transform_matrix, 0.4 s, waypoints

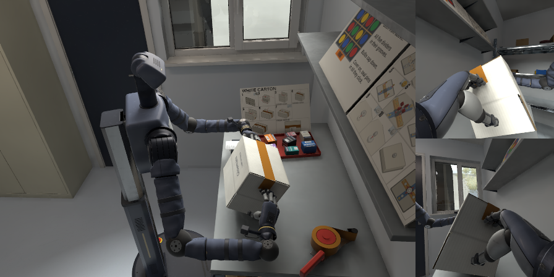R 395 -345 180, -10 91 -41, 66 36 66, 86, tips 15 -5 124, 21 95 126, 4 99 125, -13 99 122, -28 99 105. L 468 -10 178, -46 -79 -42, -45 61 -65, 85, tips 15 5 125, 20 -93 126, 4 -97 125, -12 -99 121, -28 -99 105. Base. Camera 86 -1143 1095, 14 81 -57, 97 -22 -8
right matrix: -0.745 0.660 -0.095 0.395 0.208 0.365 0.908 -0.345 0.634 0.656 -0.409 0.180; gripper: 0.086; thumb: 0.015 -0.005 0.124; index: 0.021 0.095 0.126; middle: 0.004 0.099 0.125; ring: -0.013 0.099 0.122; little: -0.028 0.099 0.105
left matrix: -0.767 -0.452 -0.455 0.468 0.110 0.606 -0.788 -0.010 0.632 -0.654 -0.415 0.178; gripper: 0.085; thumb: 0.015 0.005 0.125; index: 0.020 -0.093 0.126; middle: 0.004 -0.097 0.125; ring: -0.012 -0.099 0.121; little: -0.028 -0.099 0.105
base: 0.000 0.000 0.000

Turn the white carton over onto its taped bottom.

right matrix: -0.421 0.889 -0.178 0.385 0.151 0.262 0.953 -0.331 0.894 0.375 -0.245 0.191; gripper: 0.095; thumb: 0.016 -0.004 0.124; index: 0.022 0.111 0.122; middle: 0.004 0.101 0.125; ring: -0.012 0.098 0.122
left matrix: -0.446 -0.680 -0.582 0.458 0.054 0.629 -0.776 -0.019 0.894 -0.377 -0.243 0.192; gripper: 0.096; thumb: 0.015 0.005 0.124; index: 0.022 -0.111 0.121; middle: 0.004 -0.103 0.125; little: -0.028 -0.100 0.105
